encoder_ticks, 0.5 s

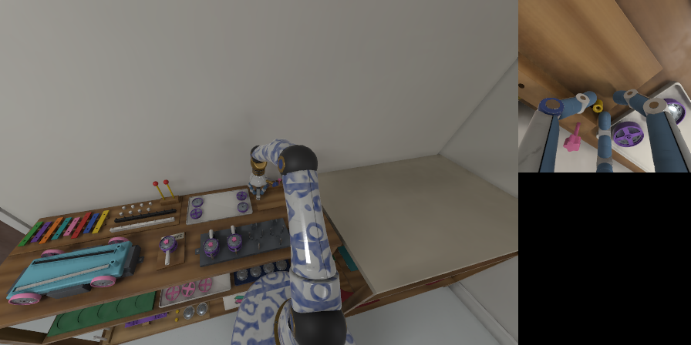R joints 9 47 15 80 -12 55 -99, 608 4 807, -1 2 -100, -29 96 2, 27, tips 0 -21 146, 19 11 147, -18 11 147. Torso joints 453. Base. Camera 22 132 1485, 73 -17 -66, -22 -98 0
2154,2583,2215,2959,1913,2673,921,27,0,-21,146,19,11,147,-18,11,147,453,0,0,2048

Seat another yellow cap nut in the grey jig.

2154,2586,2215,2954,1912,2674,921,15,0,-15,146,13,7,147,-13,7,147,453,0,0,2048
